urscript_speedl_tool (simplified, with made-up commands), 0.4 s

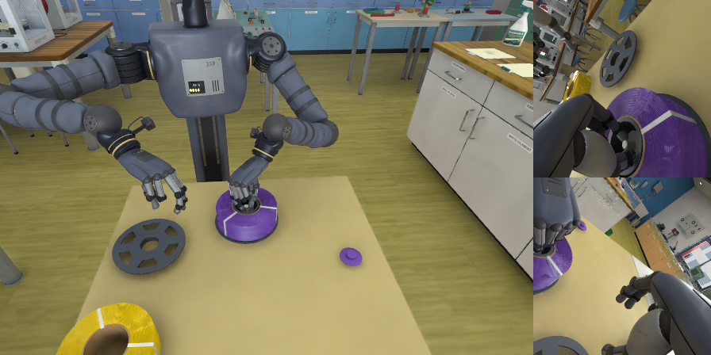R -220 469 507, 14 94 -31, 89 -26 -38, 56, tips 15 11 124, 24 82 125, 6 83 126, -10 40 66, -22 39 60. L -52 566 611, 10 95 -29, 88 5 46, 3, tips 16 -34 123, 16 -59 125, 6 -45 63, -10 -42 56, -22 -42 51. Base. Camera 621, 0 61 79, 100 -1 0

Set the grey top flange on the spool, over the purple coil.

right: speedl(in_tool([0.000, 0.000, 0.000, 0.00, 0.00, 0.00]), a=5)
right: rq_move(105)
right: set_thumb([0.000, 0.000, 0.000])
right: set_index([0.000, 0.000, 0.000])
right: set_middle([0.000, 0.000, 0.000])
right: set_ring([0.000, 0.000, 0.000])
right: set_little([0.000, 0.000, 0.000])
left: speedl(in_tool([-0.002, -0.001, -0.009, 0.00, 0.00, 0.00]), a=5)
left: rq_move(247)
left: set_thumb([0.000, 0.001, 0.003])
left: set_index([0.000, 0.000, 0.000])
left: set_middle([0.000, 0.004, 0.027])
left: set_ring([0.000, 0.005, 0.026])
left: set_little([0.002, 0.008, 0.020])
set_base([0.000, 0.000, 0.000])
